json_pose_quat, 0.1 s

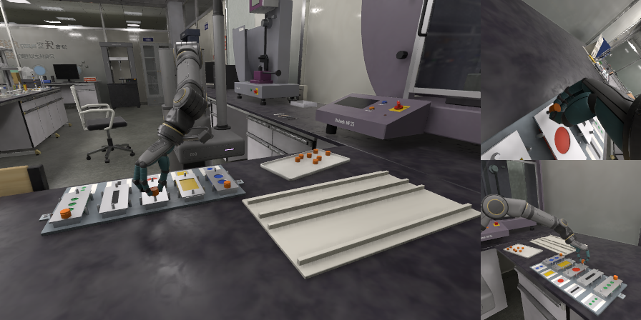R 593 -215 853, 3 -7 -100, 34 -94 7, 12, tips 13 27 104, 18 52 106, 4 51 105. Base. Camera 1146 -219 1112, -87 34 -35, 37 93 -1
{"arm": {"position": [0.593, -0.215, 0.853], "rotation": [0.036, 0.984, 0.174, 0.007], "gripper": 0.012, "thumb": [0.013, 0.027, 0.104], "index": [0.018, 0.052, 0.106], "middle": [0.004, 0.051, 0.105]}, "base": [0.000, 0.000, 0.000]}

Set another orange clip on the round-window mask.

{"arm": {"position": [0.592, -0.215, 0.845], "rotation": [0.039, 0.984, 0.174, 0.011], "gripper": 0.000, "thumb": [0.014, 0.032, 0.103], "index": [0.017, 0.046, 0.104]}}
